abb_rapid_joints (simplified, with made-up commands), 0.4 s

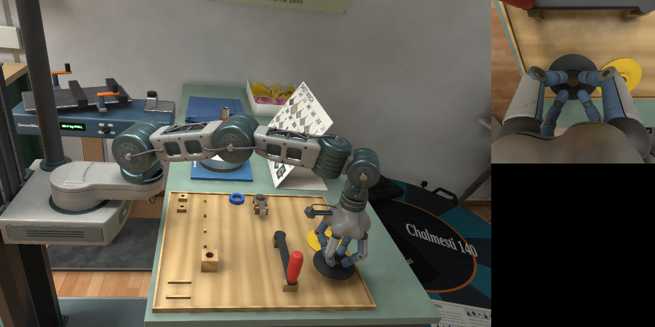R joints -1 23 64 34 -1 82 -65, 732 -189 907, 0 0 -100, 70 71 0, 33, tips 0 -26 158, 26 0 158, 0 26 158, -26 0 158. Torso joints 578. Base. Camera 374 -851 1550, 13 86 -50, 99 -9 10
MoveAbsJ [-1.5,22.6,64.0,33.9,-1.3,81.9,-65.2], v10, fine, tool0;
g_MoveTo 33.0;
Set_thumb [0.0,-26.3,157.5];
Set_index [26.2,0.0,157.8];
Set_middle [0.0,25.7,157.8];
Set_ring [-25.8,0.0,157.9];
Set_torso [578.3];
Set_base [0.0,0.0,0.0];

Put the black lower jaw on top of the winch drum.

MoveAbsJ [-16.2,36.9,50.6,47.5,-0.7,81.8,-65.2], v300, fine, tool0;
g_MoveTo 18.4;
Set_thumb [0.0,-9.5,150.4];
Set_index [2.3,0.0,145.9];
Set_middle [0.0,2.8,146.0];
Set_ring [-1.9,0.0,145.9];
Set_torso [579.2];
Set_base [0.2,0.0,0.0];
